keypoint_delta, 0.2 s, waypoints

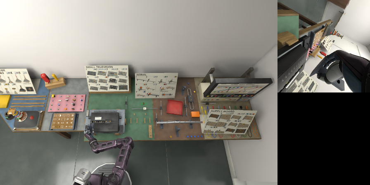R -403 1533 379, 10 26 96, -99 1 10, 18, tips 13 24 104, 19 55 105, 6 55 105, -8 33 50, -18 34 45. Base. Camera 2472, 1 90 43, 100 -1 0

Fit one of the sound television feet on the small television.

R493476504483543484513544480t501521492i499488496m499489496r500501499l500501498 B500500500
